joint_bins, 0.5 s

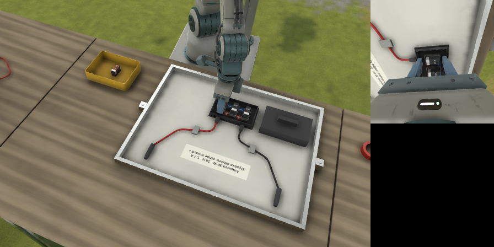R joints -36 8 -14 119 2 53 116, 419 157 32, 0 0 -100, -100 7 0, 52. Torso joints 370. Camera 1059 217 782, -56 -16 -81, -30 95 2

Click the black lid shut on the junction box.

128 124 128 124 127 136 129 120 128
